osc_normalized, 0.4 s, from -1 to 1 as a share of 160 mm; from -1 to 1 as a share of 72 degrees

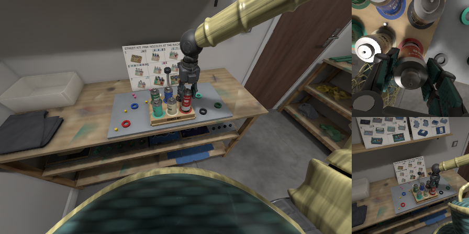R 606 -79 995, 1 0 -100, 18 -98 0, 49. Camera 127 -4 1378, 65 -2 -76, -4 -100 0

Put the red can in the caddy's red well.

[0.002, -0.003, -0.069, 0.000, 0.000, 0.000, 0.28]
